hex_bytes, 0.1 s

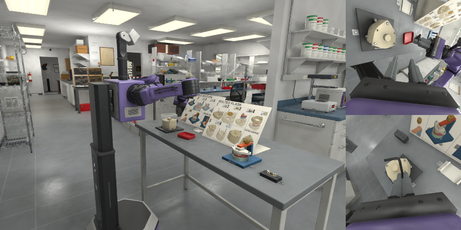R 39 291 1506, -18 73 66, 98 22 2, 4. L -79 223 1602, 39 70 -59, 38 -71 -59, 30. Base. Camera 471, 0 22 98, 100 -1 0

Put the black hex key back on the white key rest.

81489985A7377EE9FCFFF7DF73C7F3800800800AD9800800800
